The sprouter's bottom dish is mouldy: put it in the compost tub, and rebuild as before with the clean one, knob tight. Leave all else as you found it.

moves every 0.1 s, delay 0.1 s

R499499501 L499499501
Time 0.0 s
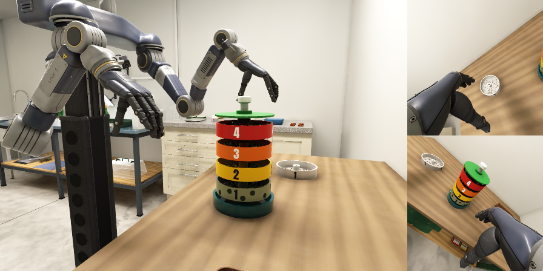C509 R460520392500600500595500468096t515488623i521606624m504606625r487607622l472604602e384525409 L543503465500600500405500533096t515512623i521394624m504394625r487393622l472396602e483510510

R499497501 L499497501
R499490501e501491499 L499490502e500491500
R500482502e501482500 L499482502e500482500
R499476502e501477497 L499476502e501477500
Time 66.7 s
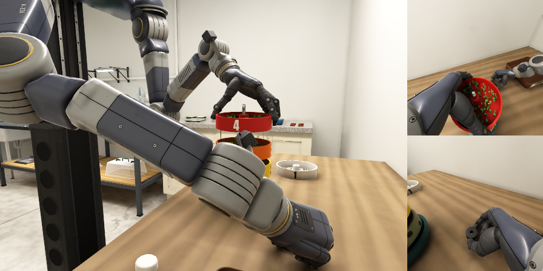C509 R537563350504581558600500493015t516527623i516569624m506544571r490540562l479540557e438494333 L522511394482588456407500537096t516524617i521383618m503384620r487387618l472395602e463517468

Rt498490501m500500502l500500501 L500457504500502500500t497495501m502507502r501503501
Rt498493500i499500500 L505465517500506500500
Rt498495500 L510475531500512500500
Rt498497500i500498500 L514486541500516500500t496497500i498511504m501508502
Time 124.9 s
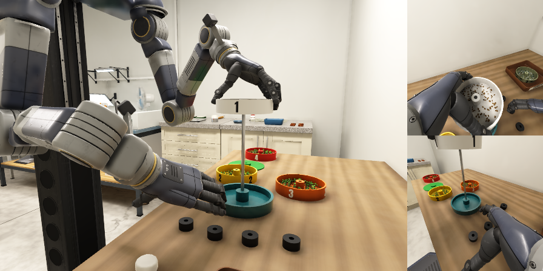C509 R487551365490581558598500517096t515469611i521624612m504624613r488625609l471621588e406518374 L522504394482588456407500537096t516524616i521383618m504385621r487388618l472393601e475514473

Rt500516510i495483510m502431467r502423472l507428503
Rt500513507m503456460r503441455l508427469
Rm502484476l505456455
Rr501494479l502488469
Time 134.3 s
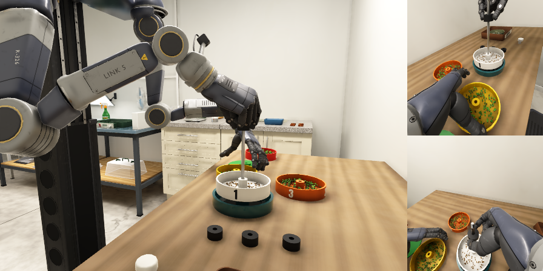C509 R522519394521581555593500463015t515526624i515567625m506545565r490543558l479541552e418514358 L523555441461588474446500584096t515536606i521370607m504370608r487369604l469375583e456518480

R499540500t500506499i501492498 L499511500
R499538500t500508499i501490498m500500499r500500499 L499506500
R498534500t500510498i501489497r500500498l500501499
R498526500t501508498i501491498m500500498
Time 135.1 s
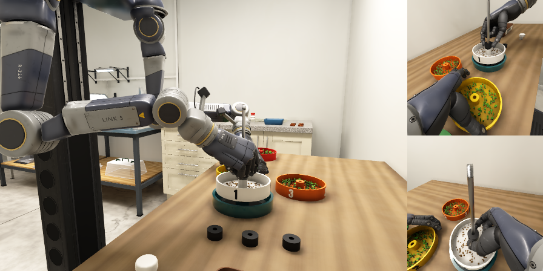C509 R522545394522581555593500463014t515526624i516566625m507545563r490542556l478542551e408518375 L523561442461588474445500584096t515536606i521370607m504370608r487369604l469375583e455518480

Rr500500501l500500501
R499500500m500500502
Rl501499501
Rt500504499i501495499l501499501 Lt500497504i500505504m500504504r500505504l501503504
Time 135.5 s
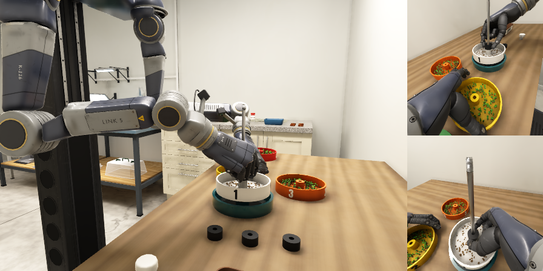C509 R522547394522581555593500463015t515526624i515567625m507545564r490543557l478542552e408518376 L523561442461588474445500584096t515536606i521370607m504370608r487369604l469375583e455518480

Rt500501500i500498500m500500499l500500499 L499501500t500489509i500513510m500512510r500512510l503509511
Rt500499500i500501500l500501499 L499502500t500489509i500513510r500512510
Rt500498500i500502500 Lt500490507i500513509m500512509r500512509l502508508
Rt500497500i500504500 Lt500500502i500504503m500512508r500513508l500510508
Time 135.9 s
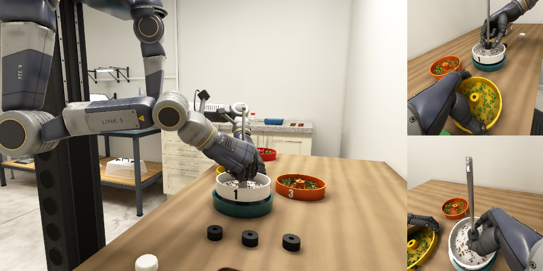C509 R522546394522581555593500463016t515525624i515567626m507545564r490543557l478542551e408518376 L523561442461588474445500584096t515529613i521380615m504379616r487378613l472382592e455518480

Rt500496500i500504500 L499501500t500504496i500503501m500500499r500505503l500505504
R498499500t500494500i500506500m500499505r500498503l500498502 Lt500500499i499504501
R497496497i500505500m500499507r500498504l500499503 Lt500493502i499504501m500497496r500498499
R496491493m500499507r500499504l501498506 Li500501501m500500499r500500499
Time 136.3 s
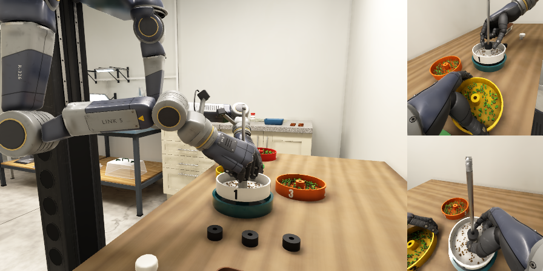C509 R522547394522581555593500463022t515521624i515572625m507544564r490542558l478542552e408518376 L523561441461588474445500584096t516532611i521383617m504383618r487387618l472390598e455518480

R494486486m500500506r500500503l500500504 Lt498495503m500501501r500501500
R491484479500498500500r500500502l500500503 Lt498496502i500505503m500504503l500503502
R487485471500494500500r500500502l500500502e500498485 Lt499497502i499510505m500505504l500504503
R484489463500490500500r500500502e500497473 Lt499495503i499511505m500506503
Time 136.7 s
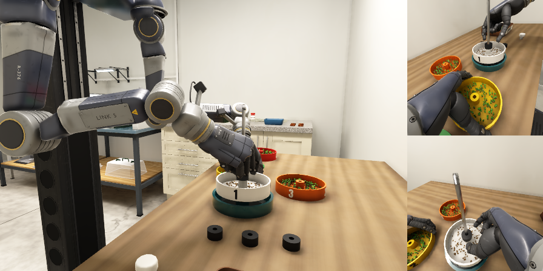C509 R519541388521581555593500464026t515518624i515576626m507543573r490541562l478540557e408518377 L523561442461588474445500584096t515525615i521381617m504382618r487386617l472390598e455518480

R482495459500487500500m500500501r500500502 L499499500t499495502r500502501
R480501459500485500500r500500502l500500501 L499497500t499495502i499511505r500503501
R479511463500485500500 L499493500t498495502i499512505m500506502
R478520469501484500500r500499501l501499501 L499487500t497496501r501504501
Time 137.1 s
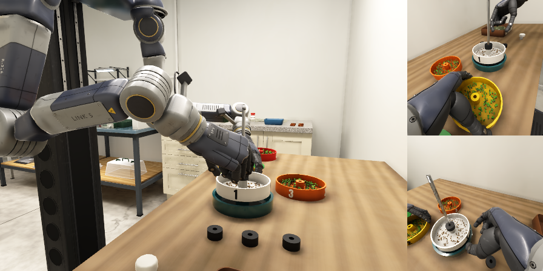C509 R512539371511581557598500482027t515518624i515576626m507543574r490541565l478540559e407516364 L523561442461588474445501584096t516522617i521382617m504383620r487386618l472393601e455518480

R478523476501485500500 L499476500
R481522481500487500500 L499465500500498500500
R487517487499491500500 L499456499500494500500
R492511493499495500500 L499451498500491500500t497497500i499511504m501506501
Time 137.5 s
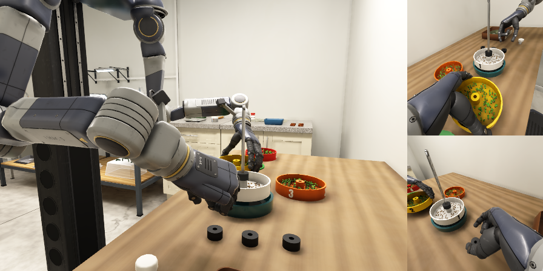C509 R502549359498581559600500504027t515518624i515576626m507543574r490540566l479539560e407513356 L523551441461588474444500583096t516522617i521382618m503383620r487386617l472393601e456518480

R496505498500498500500 L498449498500488501500
R498501500500499500500 L498449497500487501500
R499499501 L498449496500487500500t496498501i499511505r501505502
L498449496499487500500
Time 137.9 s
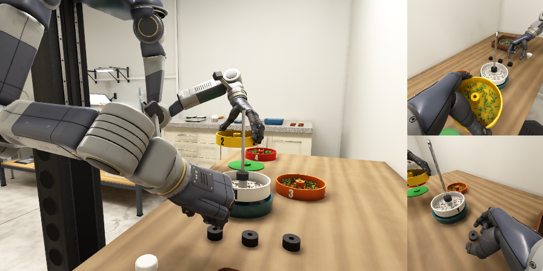C509 R500552357495581559600500509027t515518624i515576626m507543574r490540566l479539560e407513354 L523529440466588468431500572096t516522617i521382617m504383619r487386617l472393601e456518480

L498450495499487500500t496498500i499512505m501506502
L498451491500487501500e525496504
L498454483500487501500
L498461475499488500500
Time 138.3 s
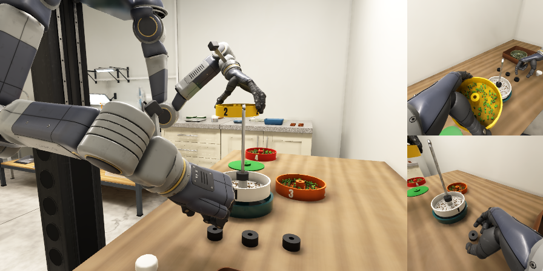C509 R500552357495581559600500509027t515518624i515576626m507543574r490540566l479539560e407513354 L523507436473588462418500557096t515523617i521382618m504383620r487387618l472393601e464517481

L497472465499491500500
L497482458500492500500t498498500m501505501r501506502
L497491455500494500500
L497497455499496500500
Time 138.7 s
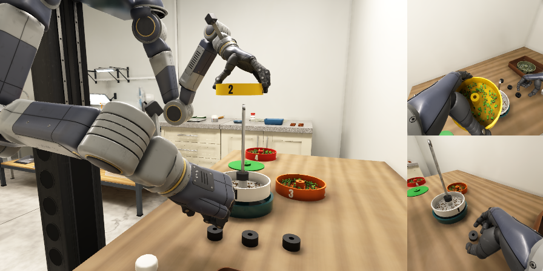C509 R500552357495581559600500509027t515518624i515576626m507543574r490540566l479539560e407513354 L523494422480589458410500543096t515523616i521382618m504383620r487387618l472393601e475514478

L497500456499497500500
L497501458499498500500
L498502466499498500500
L498504475
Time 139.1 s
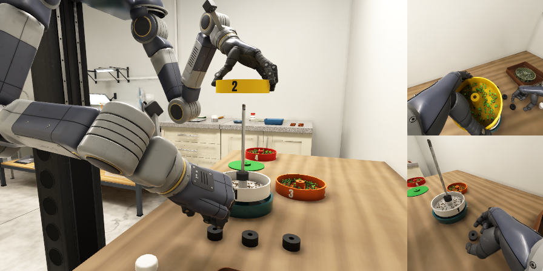C509 R500552357495581559600500509027t515518624i515576626m507543574r490540566l479539560e407513354 L522493401482588457408500539096t515524616i521382618m504383620r487387618l472393601e481512472

L498506487500499500500
L499508496
L499505500
hold
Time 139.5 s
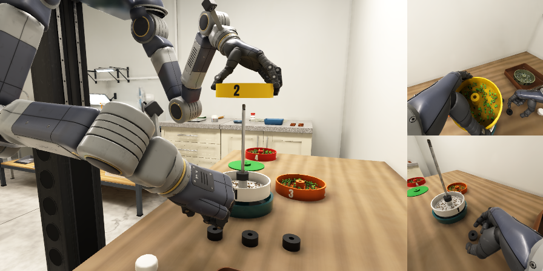C509 R500552357495581559600500509027t515518624i515576626m507543574r490540566l479539560e407513354 L522496394482588457407499537096t515524616i521382618m504383620r487387618l472393601e481511470

hold
hold
Lt498498501i498511504m502504501r501505502
R500500501 L499500502
R500500502
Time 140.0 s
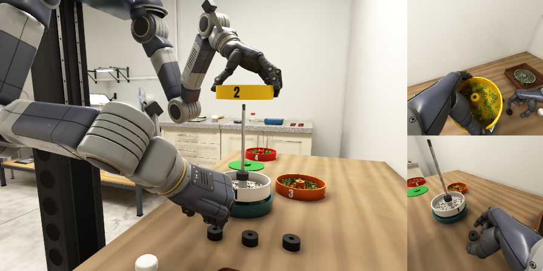C509 R500552357495581559600500509027t515518624i515576626m507543574r490540566l479539560e407513354 L522497394482588457407500537096t515524616i521383618m504383620r487387618l472393601e480511470

L500499502
hold
hold
L499502502500500499500
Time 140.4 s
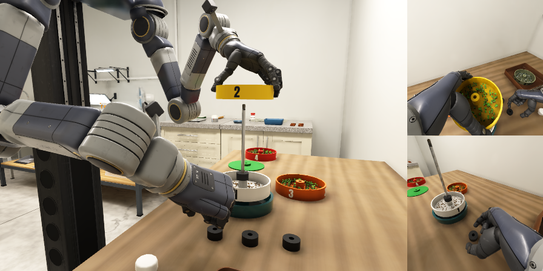C509 R500552357495581559600500509027t515518624i515576626m507543574r490540566l479539560e407513354 L522497394482588457407500537096t516524616i521383618m505383620r488387618l472393601e480512470

L498505502
L498506502
L499506502499500499500
L499506501
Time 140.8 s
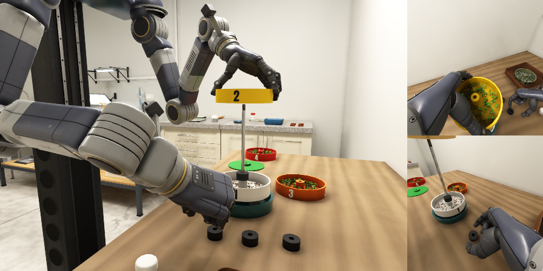C509 R500552357495581559600500509027t515518624i515576626m507543574r490540566l479539560e407513354 L522499394483588456407501537096t516524616i521383618m505383620r488387618l472393601e478512471

L499505501
hold
hold
hold
L499502501
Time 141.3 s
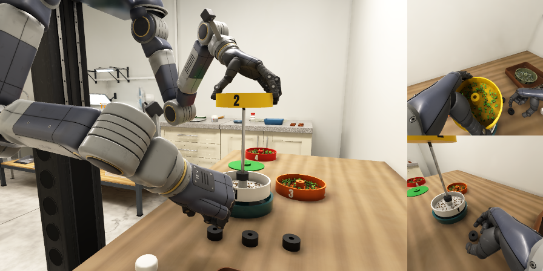C509 R500552357495581559600500509027t515518624i515576626m507543574r490540566l479539560e407513354 L522501394484588456407501537096t516524616i521383618m505383620r488387618l472393601e476514472

L500505501
L500507501
L499506501
L499504501
